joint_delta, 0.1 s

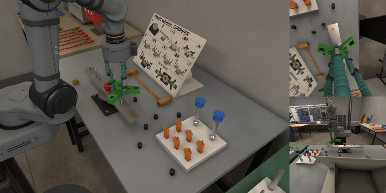R joints 48 -63 1 123 -18 66 57, 412 -54 1011, 1 0 -100, -87 -50 -1, 43. Torso joints 743. Base. Camera 106 -686 1523, 43 65 -63, 83 -56 0

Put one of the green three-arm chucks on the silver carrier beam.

R500501505498504501487487
